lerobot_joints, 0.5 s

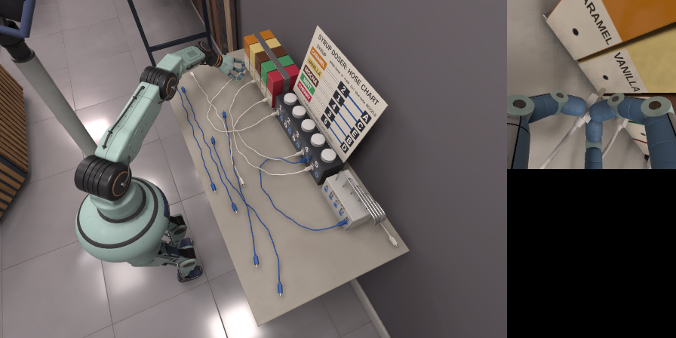R joints -47 74 39 119 -45 -31, 653 504 63, 75 -5 -66, 27 -89 36, 8, tips 0 -15 133, 6 3 129, -11 10 134. Torso joints 318. Base. Camera 246 -564 1086, 20 45 -87, 91 -40 -1
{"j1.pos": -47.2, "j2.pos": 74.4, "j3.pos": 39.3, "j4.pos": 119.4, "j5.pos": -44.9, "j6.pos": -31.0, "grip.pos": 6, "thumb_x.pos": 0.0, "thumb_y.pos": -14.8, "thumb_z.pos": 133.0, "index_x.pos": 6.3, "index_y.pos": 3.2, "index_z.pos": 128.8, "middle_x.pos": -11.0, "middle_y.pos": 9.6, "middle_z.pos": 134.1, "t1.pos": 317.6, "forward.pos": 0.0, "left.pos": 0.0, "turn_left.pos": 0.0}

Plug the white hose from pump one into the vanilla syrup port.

{"j1.pos": -46.3, "j2.pos": 79.0, "j3.pos": 32.3, "j4.pos": 120.8, "j5.pos": -45.0, "j6.pos": -34.0, "grip.pos": 0, "thumb_x.pos": 0.0, "thumb_y.pos": -5.3, "thumb_z.pos": 125.5, "index_x.pos": 7.7, "index_y.pos": 3.7, "index_z.pos": 131.8, "middle_x.pos": -1.5, "middle_y.pos": -2.9, "middle_z.pos": 122.6, "t1.pos": 317.7, "forward.pos": 0.0, "left.pos": 0.2, "turn_left.pos": 0.0}
